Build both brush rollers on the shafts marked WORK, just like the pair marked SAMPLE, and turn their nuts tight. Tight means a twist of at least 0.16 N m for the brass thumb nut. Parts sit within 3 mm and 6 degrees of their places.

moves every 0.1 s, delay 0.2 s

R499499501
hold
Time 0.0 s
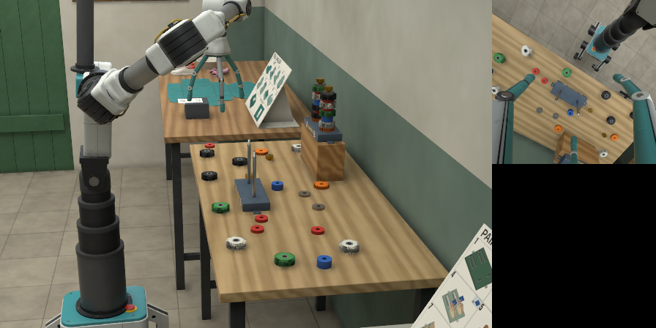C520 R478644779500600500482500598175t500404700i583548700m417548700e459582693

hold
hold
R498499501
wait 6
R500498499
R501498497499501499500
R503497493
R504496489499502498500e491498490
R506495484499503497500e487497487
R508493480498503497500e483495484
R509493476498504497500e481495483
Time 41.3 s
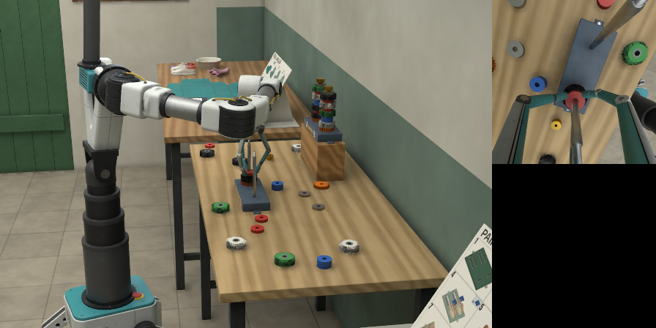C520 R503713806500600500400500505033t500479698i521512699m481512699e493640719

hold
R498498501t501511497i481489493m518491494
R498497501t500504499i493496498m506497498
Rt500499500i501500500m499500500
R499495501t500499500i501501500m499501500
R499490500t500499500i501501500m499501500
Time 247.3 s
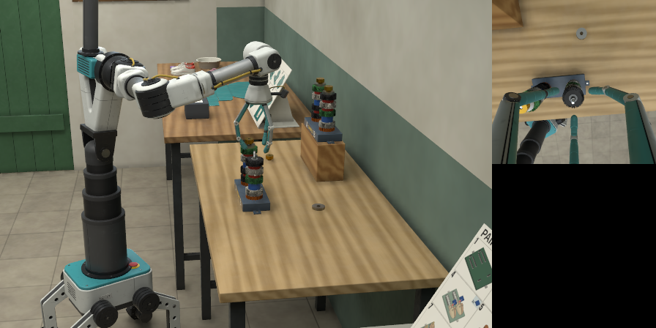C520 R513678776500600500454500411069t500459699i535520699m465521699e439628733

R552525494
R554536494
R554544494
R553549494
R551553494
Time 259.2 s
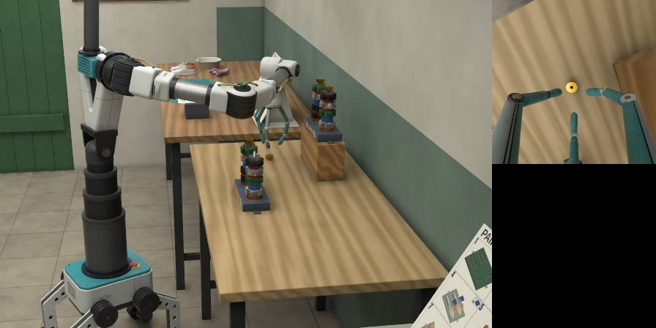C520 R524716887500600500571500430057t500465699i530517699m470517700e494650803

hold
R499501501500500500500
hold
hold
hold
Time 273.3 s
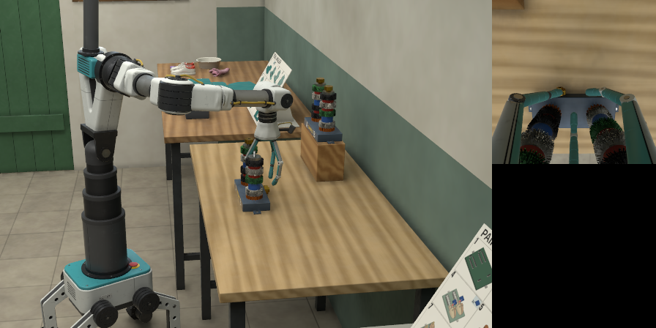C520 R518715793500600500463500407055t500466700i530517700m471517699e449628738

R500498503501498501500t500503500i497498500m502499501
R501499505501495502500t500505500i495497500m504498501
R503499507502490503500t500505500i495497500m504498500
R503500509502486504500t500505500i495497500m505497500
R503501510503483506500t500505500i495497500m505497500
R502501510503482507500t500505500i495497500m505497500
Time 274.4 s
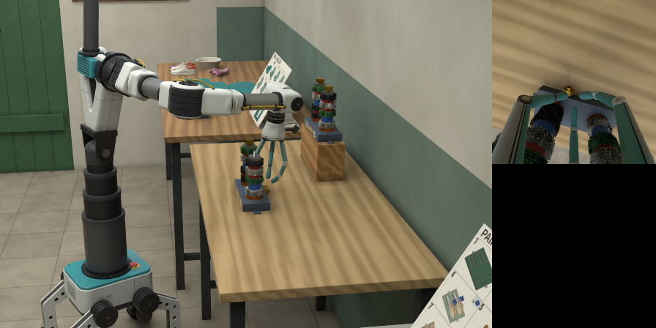C520 R519716799487599502495502400024t500481700i515509700m483509700e457633743

R497504509501481507500t500505500i495497500m505497500
R496504508500482506500t500505500i495497500m505497500
R495504508499483506500t500505500i495497500m505497500
R495504507499487504500t500505500i495497500m505497500
R495503507500491503500t500505500i495497500m505497500
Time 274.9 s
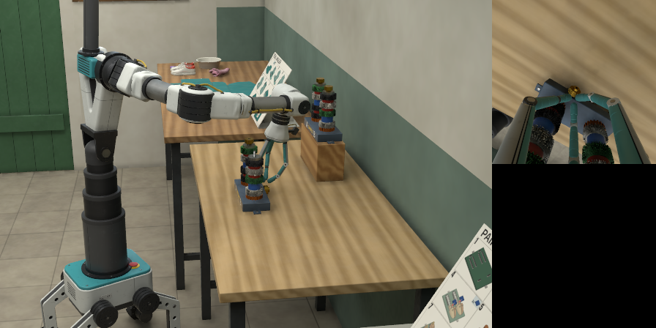C520 R517718802478598499520503402006t500489700i507504700m491505700e463637747

Rt500505500m505497500
R497500502t500501500i497499499m502499499
Rt500506498i492495497m508496497
hold
Rm508496497
Ri492496497
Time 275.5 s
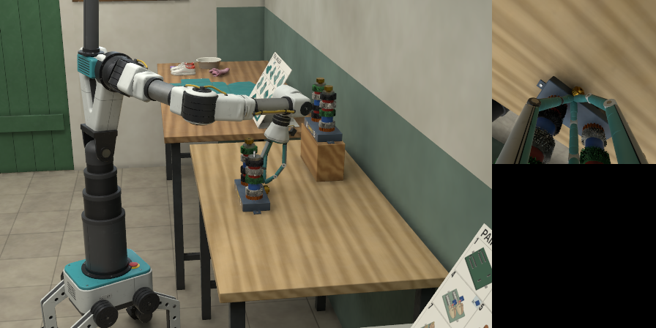C520 R516719803476597497528504404000t500494700i504502700m495503700e465639749

hold
R499500500
R500502500
R500504500
R499504500
R499504500
R498503500i493496497m507496497
R499502500t500505498
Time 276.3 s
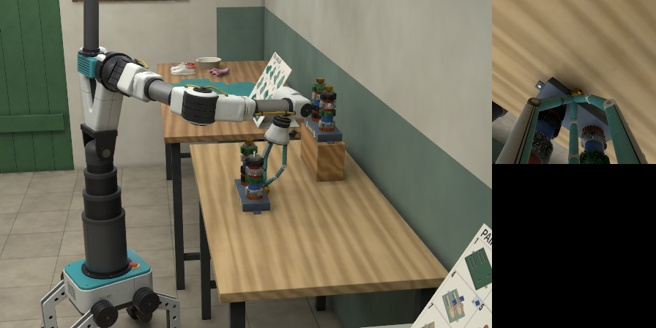C520 R517721803476597497528504404000t500494700i504502700m495503700e465639749

hold
R499499500
Rm507496497
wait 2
Rm506496497
Rt500504498
Ri494496497
R501499501
R504499502
R508500502
R510501503
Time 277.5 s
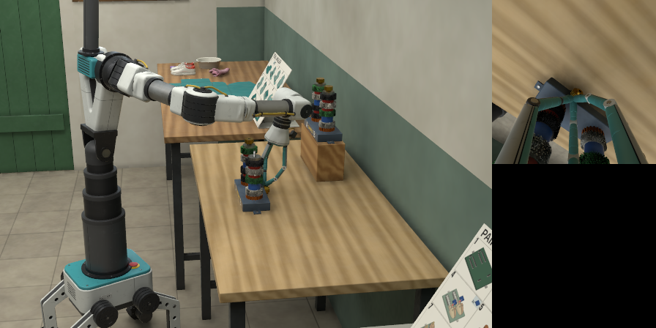C520 R517721803476597497528504404000t500493699i504502700m495502700e465639750

R511502502
R512503503i495497498
R510502502
R509497502
R506492501
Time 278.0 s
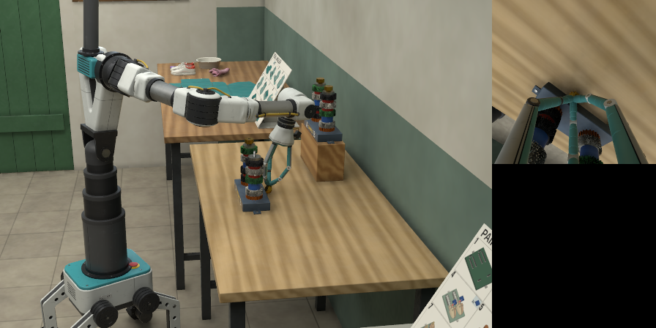C520 R522722804476597497527504404000t500493699i504502699m495502700e468641752

R505487502
R503486501
R503487501
R502489501
hold
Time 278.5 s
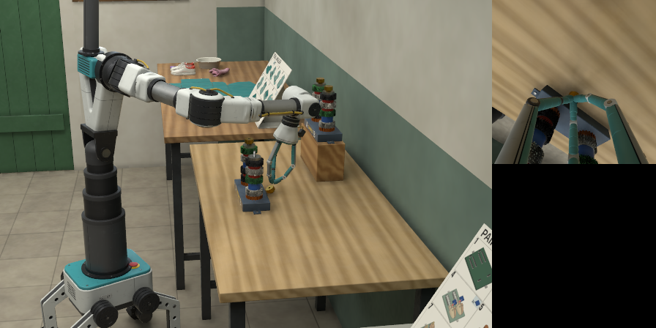C520 R524719804476597497528504404000t500493699i504502700m495502700e470642754

hold
hold
hold
R498499500500499499500t500504499i495497498m505497498
R497500500500498498500t500497500i501501499m499501499
R496500500500494496500t500487500i512507500m488507500
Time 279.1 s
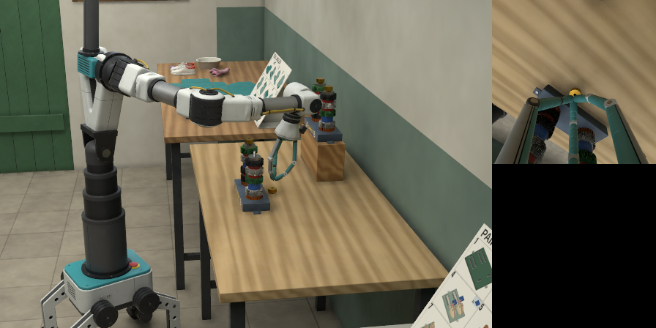C520 R525717804476597497528504404000t500493699i504502700m495502700e470641754

R495500499501491494500t500481500i518511500m482510500
R495500500501488493500m485509500
R494501500502487492500
R494501499503486491500t500499500i502501500m499501500
R494501499503486491500
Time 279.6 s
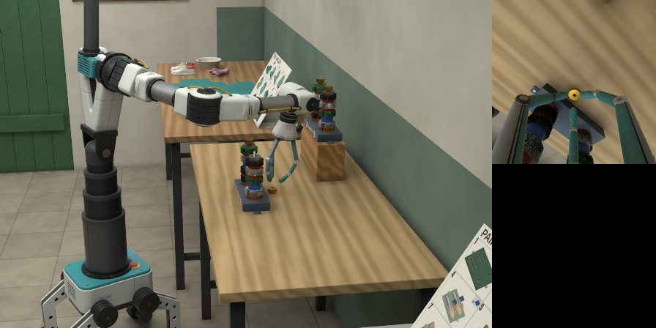C520 R524718804482598496537503407038t500474699i522513700m477512699e467640751

R494501499504485491500
R494501499504485491500
R495501499504487492500t500501500i499500500
R495500499503490494500
R496500500502493496500
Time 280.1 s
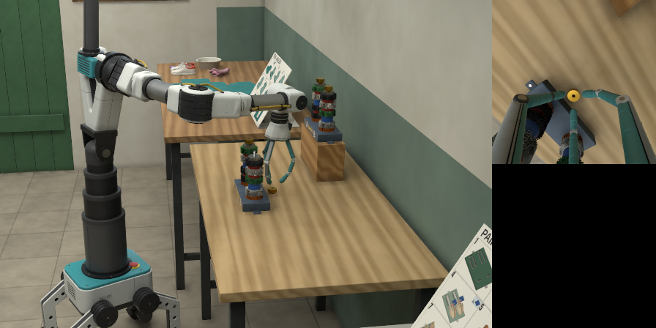C520 R524719804496600498556501417039t500474699i523513700m477512699e460635745

R497500500
hold
hold
R498499500
hold
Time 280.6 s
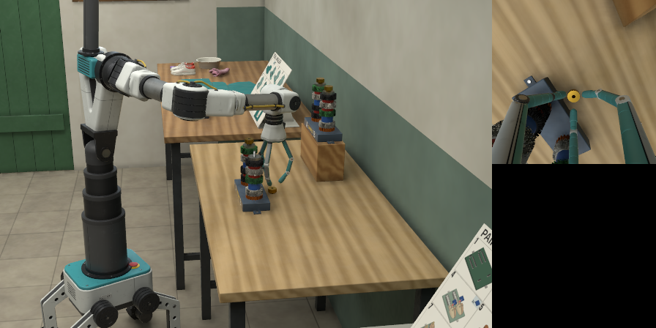C520 R523720803500600500561500421038t500475699i522513700m477512699e458634744

hold
R499504500
R499509501
R499516501
R499519501
R498517501
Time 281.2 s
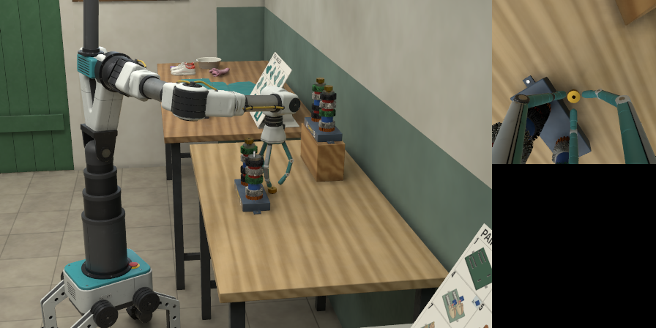C520 R523722803500600500561500421038t500475699i522513700m477512699e459634744

R499512501
R499506501
R499502500
hold
hold
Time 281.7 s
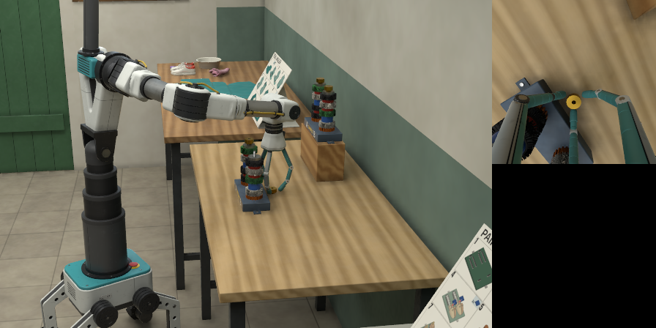C520 R523728804500600500561500421038t500475699i522513700m477512699e459635744

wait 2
Rt500504500i496497500m505498500
Rm509496500
Rt500505500i496497500m504498500
Rt500504500i496498500m500501500
Rt500501500i496498500m498501500
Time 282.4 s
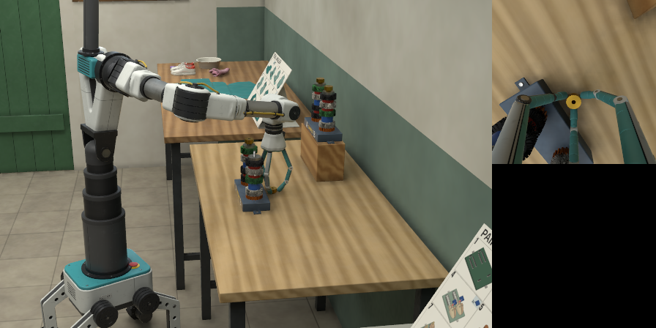C520 R523728803500600500561500421028t500479699i518510699m483510700e459635744

Rt500503499i495497498m507496498
Rt500506498i492495497m511493497
Rt500507498i492494497
R498496501t500508497i490494496m511494496
R498490501t500510497i487493495m512493496
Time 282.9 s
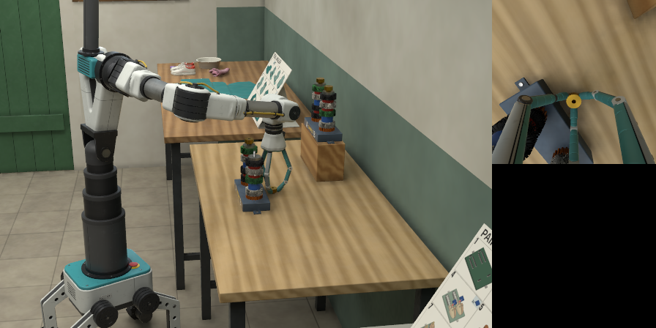C520 R523728803500600500561500421024t500481699i516509699m484509699e459635744

R500479500500499499500
R502465497500498499500i488492496
R505452493500492500500
R509445487500483500500t500510497i486490495m515492495
R510443483500475500500t500512496i484489493m516491494
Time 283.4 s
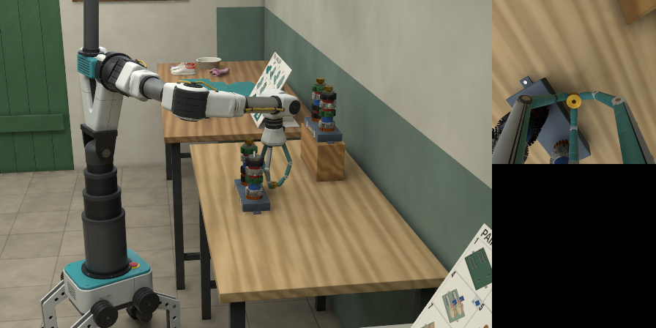C520 R524719803500600500563500422024t500481699i516509699m484509699e458633743

R508447481500472500500t500514495i482489492m518490493
R500450480500471500500t500514496
R493451480500471500500t500513496
R483449479500469500500i482488493
R474447478500466500500e478489487
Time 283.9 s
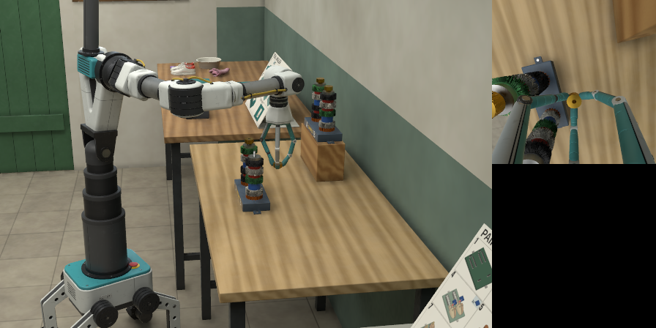C520 R526697795500600500588500453023t500482698i516509699m485509699e455630741

R469449478499467500500
R467454481500471501500
R471463484499478501500
R477473489
R485482494500493500500
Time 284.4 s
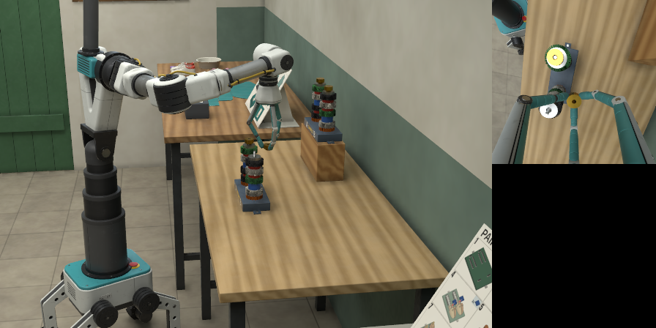C520 R516681787501600500599499488023t500482698i516508699m485509699e445626736

hold
R496495499500499501500
hold
hold
hold
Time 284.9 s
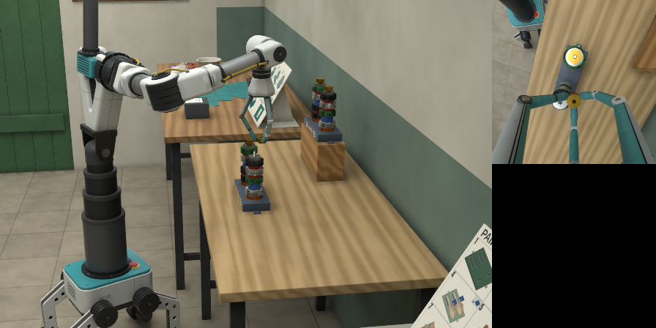C520 R512677786500600500600500494023t500482698i516508699m485509699e442625734

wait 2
R496499497
R493499492i483487492
R489499484500500499500
R486499479
R485501478
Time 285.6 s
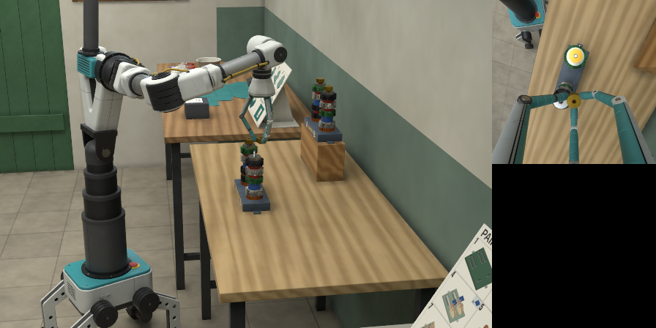C520 R511677784500600500600500494023t500482698i516508699m485509699e440624733

R486503480
R490504487
R494505493
hold
hold
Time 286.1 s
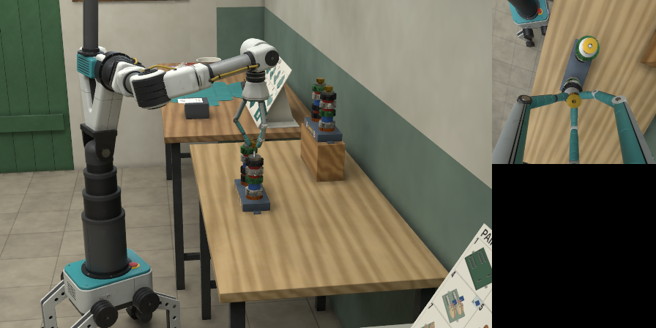C520 R507678777500600500600500494023t500482698i517508699m486509699e432621731

hold
R498499500
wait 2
R498499500t501512496i481488492
R499501500
R499503500
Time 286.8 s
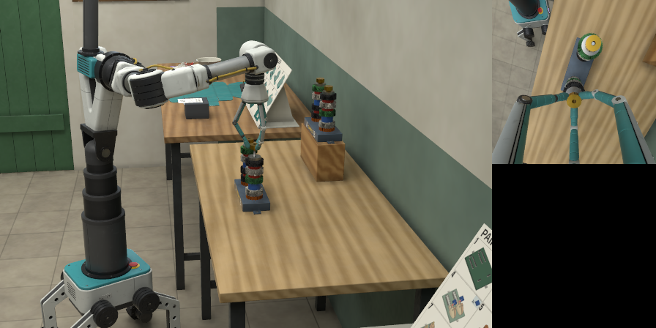C520 R507680776500600500600500494023t500481698i516508699m486509699e431621730

R499504501
R499504501
R498504501
R498504500t501513496m516490493
R498505500
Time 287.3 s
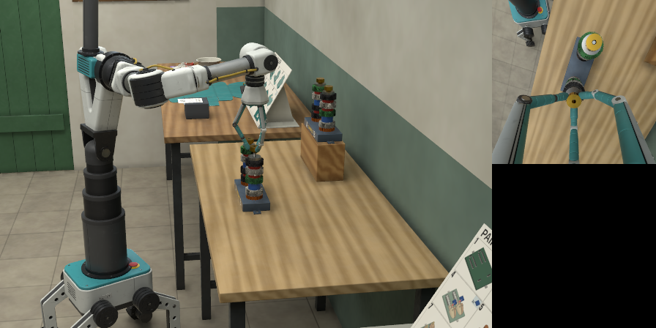C520 R507682776500600500600500494023t500481698i516508699m485508699e431621730

R498505501
R499505501
hold
R498498500
Rt501513496i482489493m515491494
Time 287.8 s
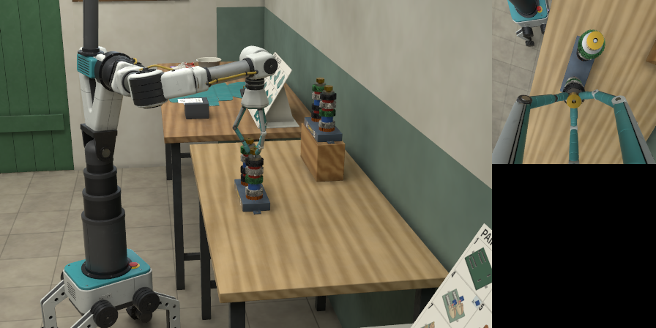C520 R507684776500600500600500494023t500481698i516508699m485508698e431621730

hold
hold
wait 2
R498498501500523500500
R498498501500547500500t501514496i479487491m517490493
R497499501500567500500t501514496e498495500
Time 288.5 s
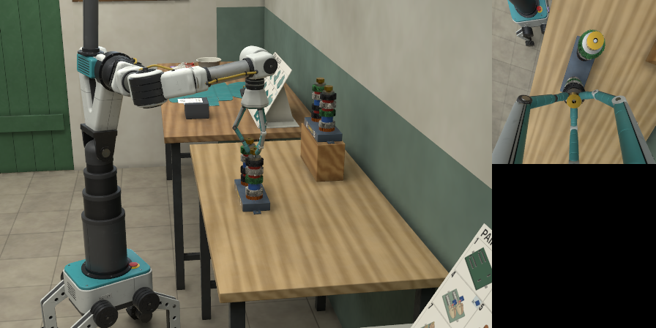C520 R507683776500600500599500490023t500481698i516508699m486509698e431620730

R497499501500574500500t501514496
R497499502500577500500t501514496i480488492e499497500
R497498502500578500500
R497498502500578500500
R497498502500578500500e498496500
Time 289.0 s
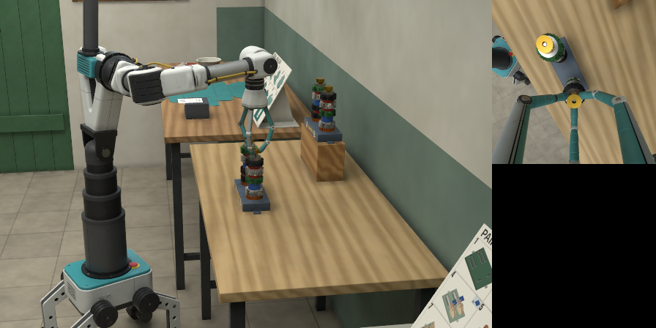C520 R507684776500600500549500413023t500482698i517508699m486509698e430618731

R498499503500578499500t501514496m516488494
R498499503500578499500
R498499503500578500500e501496501
R499498503501578500500
R499499503501578500500
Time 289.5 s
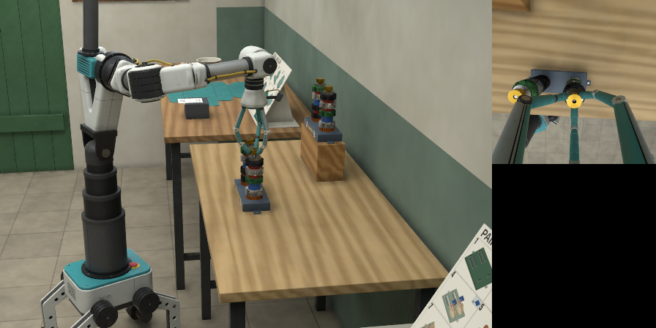C520 R507684777500600500449500414023t500482698i517508699m486509699e430616731

R499499503500578499500e500495501
R500499503500578500500
R500499502500578500500
R500499502500578500500t501514496e502495502
R500499501500578500500t501514496i478489492m515488494
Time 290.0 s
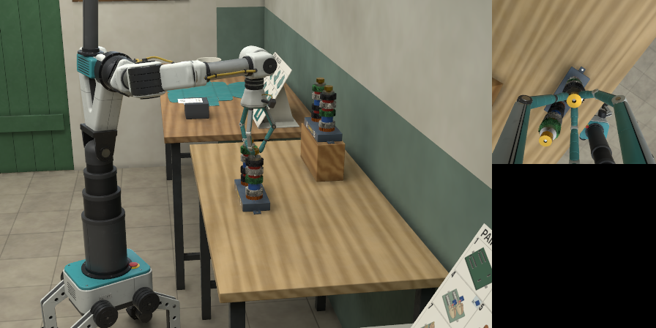C520 R507684777500600500400500501023t500481698i518507699m487509699e430614731

R500499501500578499500t501515496
R500499501500579499500t501515495e500493502
R500498500500579499500t501515495i478489491m515488493
R500499500500578500500t501515495i477489491
R500499500501578500500t501515495e500492502
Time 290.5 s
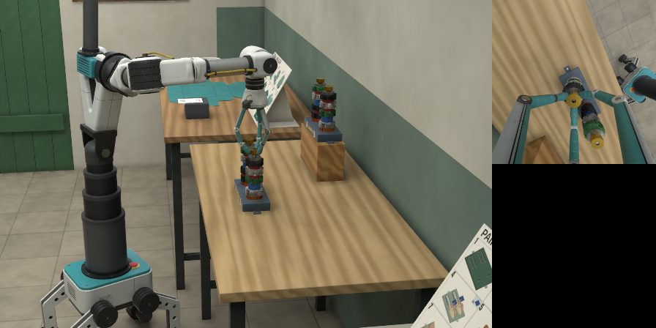C520 R507684777500600500452501588023t500481699i517507699m486508699e430611732

R499499500501578500500t501515495i478489491
R499499499500578500500t501515495
R499499499500574500500t501515496e499491502
R499498500500555500500t501515495
Rt501515495
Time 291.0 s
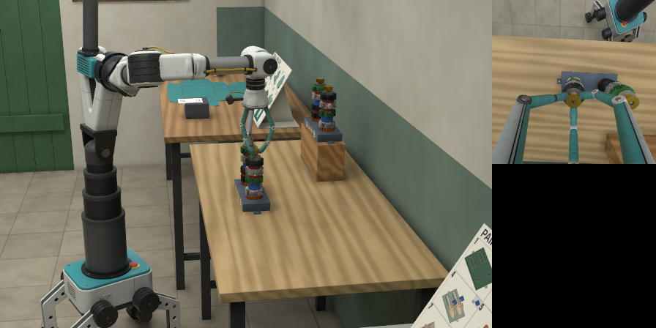C520 R507684777500600500551500586023t500481698i516507699m486507699e429606733

R498498500500514500500t501515495
Rt501515495i479488491
Rt501515495
Rt501515495
Rt501511497i484491494m512492495
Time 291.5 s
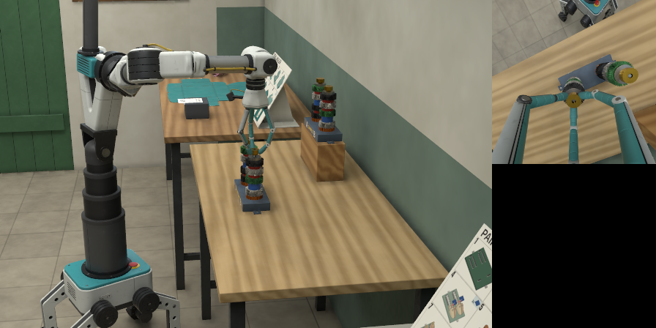C520 R507684776500600500573500568023t500481698i516508699m485508699e429605733

R499499501500497500500t500504499i494497498m504497499
R499499501500492500500t500499500i501500500m499500500
R499499501500481500500t500499500i501500500m499500500
R498499501500468500500t500498500i502501500m499501500
R498499501500452500500t500498500i502501500m499501500e500510497
R497499501500438500500t500497500i502501500m498502500
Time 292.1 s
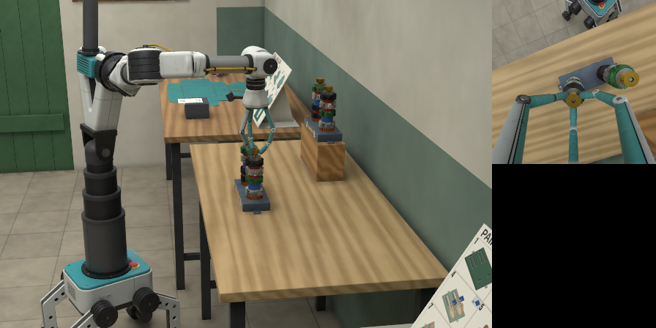C520 R507684777500600500562500579028t500479699i518509699m483508699e429606733

R497498501500429500500t500499500
R498498501500425500500i502502500m497503500e501512497
R498498501500424500500t500499500m497502500
R498499501500424500500i501502500
R498499501500424500500t500499501e501511497
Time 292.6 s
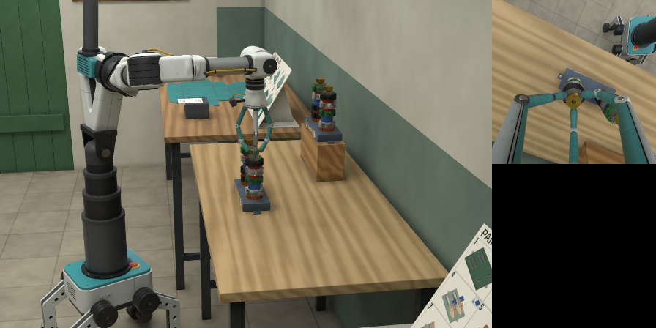C520 R507684777500600500466500594035t500476699i521511699m479512699e429610732

R499499501500423500500t500499501m499501501
R499498501500423500500m499501500
R499499500500423500500e501509498
R498498500500423500500
R498498500500423499500
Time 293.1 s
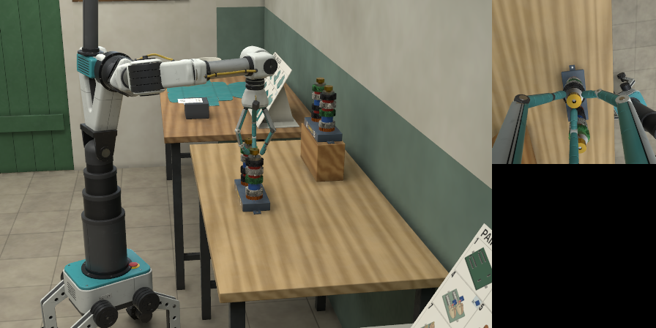C520 R507684777500600500404500529038t500475700i521512699m478513699e430613731

R498498500500423499500e501508499
R498499501500424500500
R499499501500424500500
R499499501500423500500
R499498501500423500500e502508499
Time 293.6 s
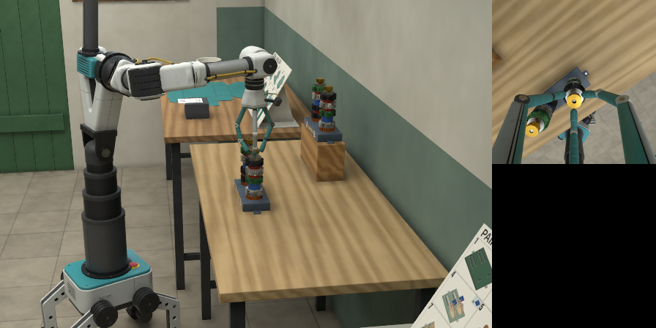C520 R507684777500600500426500433038t500475700i521512699m478513699e430616731

R498498500500423500500
R498498500500423500500
R499499500500423500500
R499499501500423500500e501507499
R499499501500424500500
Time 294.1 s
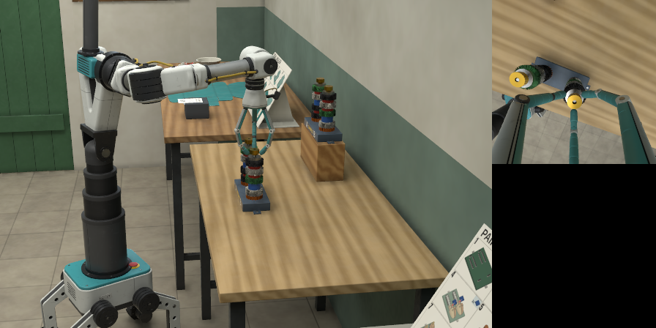C520 R507684777500600500520500402038t500475700i521512699m478513699e430618731

R499498501500424500500
R498498500500423500500
R498498500500423500500e501506499
R498499500500427500500
R499499501500446500500
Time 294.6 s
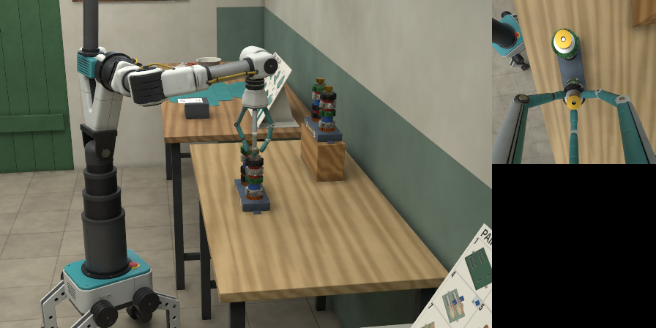C520 R507684777500600500595500467038t500475700i521512699m478513699e431620731

hold
hold
hold
hold
hold
